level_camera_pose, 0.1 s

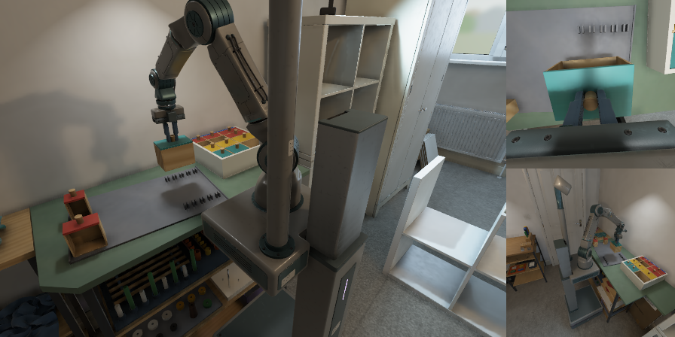R -326 363 936, -1 100 0, 81 1 59, 20. Base. Camera 617, -1 48 88, 100 2 0
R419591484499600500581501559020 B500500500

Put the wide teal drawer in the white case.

R431590495500600500580500560000
